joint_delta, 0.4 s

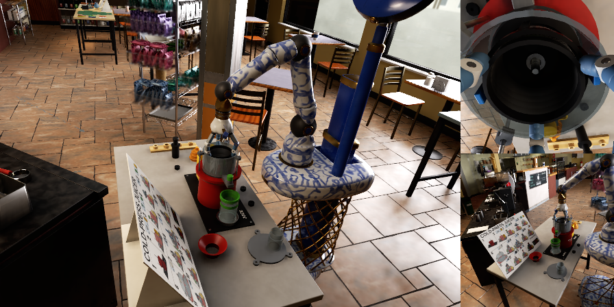R joints 7 10 8 116 -2 55 41, 436 -1 246, 0 0 -100, 76 -65 0, 95, tips 0 -58 147, 46 26 147, -48 27 147. Torso joints 490. Base. Camera 834 1052 878, -34 -80 -50, -94 34 9

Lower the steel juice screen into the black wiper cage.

R500500500498501505499498t500499500i501500500m499500500 B500500500
